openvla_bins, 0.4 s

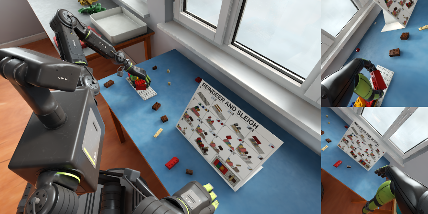R 67 252 493, 2 66 75, 78 -48 40, 96, tips 15 -12 123, 21 106 124, 4 106 125, -13 107 122, -28 104 102. L -118 -128 1175, 2 64 77, -100 2 1, 57, tips 15 -10 124, 23 -82 125, 6 -82 125, -10 -42 56, -22 -42 51. Base. Camera 875, -2 -66 -75

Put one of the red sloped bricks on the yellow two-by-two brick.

128 128 128 128 128 128 255 128 128 128 128 128 128 128 128 128 128 128 128 128 128 128 124 109 143 127 92 86 113 128 128 128 128 128 128 128 128 128 128 128 128 128 128 128 128 128 128
